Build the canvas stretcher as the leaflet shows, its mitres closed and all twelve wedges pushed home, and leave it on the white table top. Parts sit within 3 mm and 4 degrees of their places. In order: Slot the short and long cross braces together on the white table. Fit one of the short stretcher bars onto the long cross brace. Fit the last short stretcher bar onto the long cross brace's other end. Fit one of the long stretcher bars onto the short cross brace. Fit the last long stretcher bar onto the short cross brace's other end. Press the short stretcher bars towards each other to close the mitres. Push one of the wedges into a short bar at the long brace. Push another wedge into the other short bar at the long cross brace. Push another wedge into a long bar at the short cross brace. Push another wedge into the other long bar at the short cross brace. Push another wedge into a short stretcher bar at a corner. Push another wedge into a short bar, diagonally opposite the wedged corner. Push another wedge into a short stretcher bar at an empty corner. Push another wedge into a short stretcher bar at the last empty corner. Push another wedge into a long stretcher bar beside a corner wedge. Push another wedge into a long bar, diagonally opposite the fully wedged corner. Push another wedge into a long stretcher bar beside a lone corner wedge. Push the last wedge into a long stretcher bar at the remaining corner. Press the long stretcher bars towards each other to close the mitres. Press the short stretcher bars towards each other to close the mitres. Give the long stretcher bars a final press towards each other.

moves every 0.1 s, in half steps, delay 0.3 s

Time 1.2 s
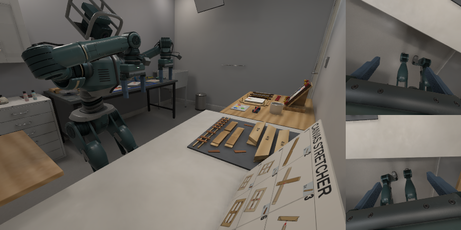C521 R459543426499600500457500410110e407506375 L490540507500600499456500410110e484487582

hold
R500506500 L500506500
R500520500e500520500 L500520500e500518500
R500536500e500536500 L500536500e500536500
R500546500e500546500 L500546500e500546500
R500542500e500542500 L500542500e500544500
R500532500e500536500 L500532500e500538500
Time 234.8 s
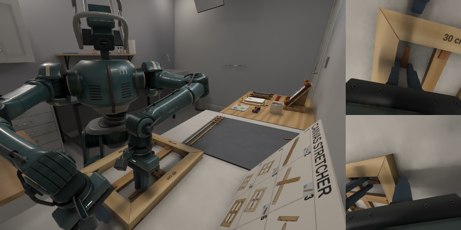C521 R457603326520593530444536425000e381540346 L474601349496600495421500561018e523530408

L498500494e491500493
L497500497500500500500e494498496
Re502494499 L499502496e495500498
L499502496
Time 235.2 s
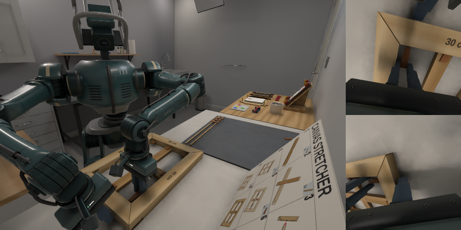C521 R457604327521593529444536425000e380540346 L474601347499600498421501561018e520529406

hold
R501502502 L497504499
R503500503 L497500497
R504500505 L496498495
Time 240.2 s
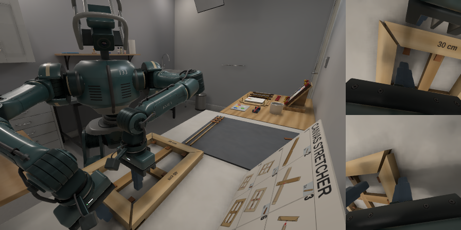C521 R457600327521594529443535426000e380537346 L475592348499600499421500561000e523523408

R552466553491544523500e543454507 L574496581e566490578
R560482561490552525500e563456512 L574500581
R563496564490556523500e571464518 L572502582
R563506564487556522500 L574502581
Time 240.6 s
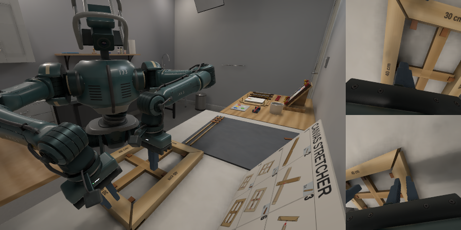C521 R463590332516596522428527436023e385529346 L488587363499600498421500561000e537520423

R561514560486554520500 L570502578
R558522557487552516500 L564504572
R542522544489540511500 L549504554
R528518528492528507500 L531504535
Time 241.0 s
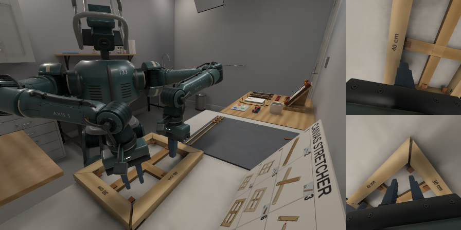C521 R476589345506599509406508467028e401524351 L503587379499600498421500561000e548521443

R513510512 L515502518
R504504505498504501500
hold
hold
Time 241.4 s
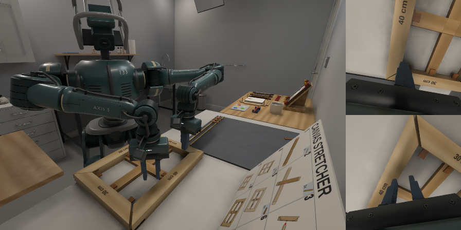C521 R484593353499600500400499492028e411524356 L512588390499600499421500561000e552523454

hold
B499502505
B498506515
B496511526
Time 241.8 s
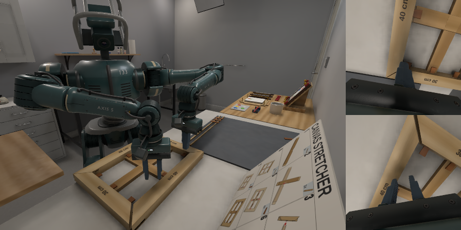C521 R484594354499600500400499492028e411524356 L513588390499600499421500561000e552523454

B495516537
B493520547
B491523556
B490526563
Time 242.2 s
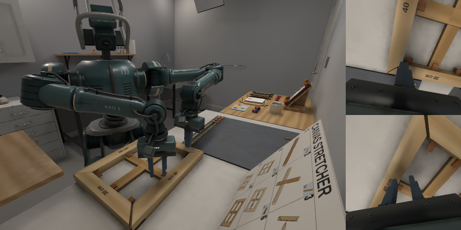C521 R491594359499600500401499487028e420524358 L518588397500600499418500557000e555523466

B489529570
B488531576
B487533580
B486534582
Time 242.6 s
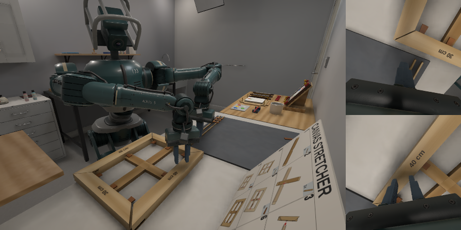C521 R517594384499600500405499468028e446524368 L536588426500600499408500540000e559523498

B486534583
B486534583
B487533581
B487532577
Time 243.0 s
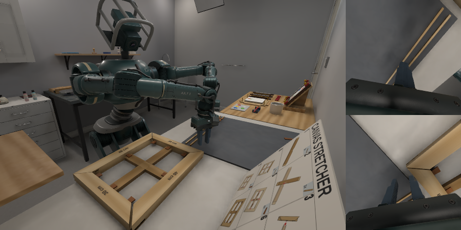C521 R539594415499600500414499450028e476524389 L549588461500600499402500521000e555523541

B488530572
B489527566
B491524559
B492521550
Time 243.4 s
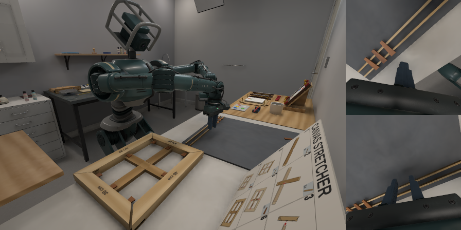C521 R555594455499600499427499431028e499524414 L555588502500600499400500498000e543523580

B494517541
B496512531
B498508520
R501500497
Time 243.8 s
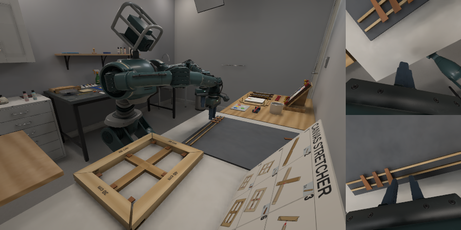C521 R561594485499600499440499420028e511524434 L553588531501600499402500481000e529523605

hold
hold
hold
hold
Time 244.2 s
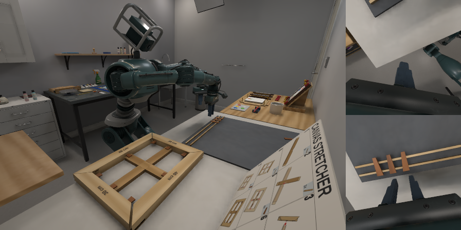C521 R562593494500600499444499417028e514524438 L551588539501600499403500477000e526523610

R501500497
R503500492500502500500
R504502488500504500500
R504506483
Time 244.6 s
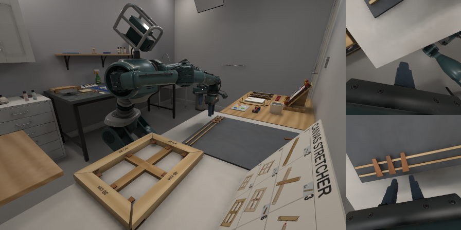C521 R562593493500600499444499417028e514524438 L551588539501600499403500477000e526523610

R503514486498502501500
R503520490498502501500
R502522495500502500500
R501518497
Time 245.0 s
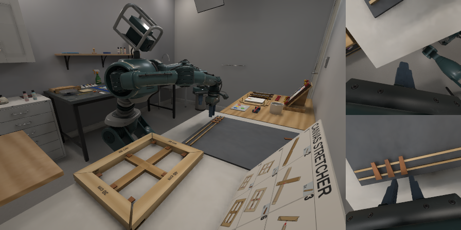C521 R563595490500600499442499419028e514525436 L551588539501600499403500477000e526523610

R500510500
hold
hold
hold
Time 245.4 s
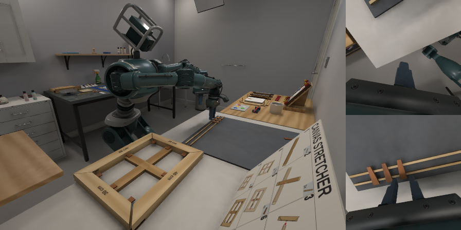C521 R563598490499600499441499419028e514527436 L551588539501600499403500477000e526523610

R500506500
R500514500
R500520500
R500520500
R500514500
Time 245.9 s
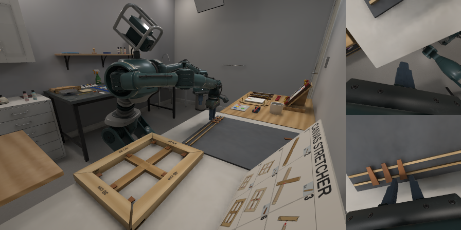C521 R563600490500600499441499419028e514528436 L551588539501600499403500477000e526523610

R500508500
hold
R500504500500500500472
hold
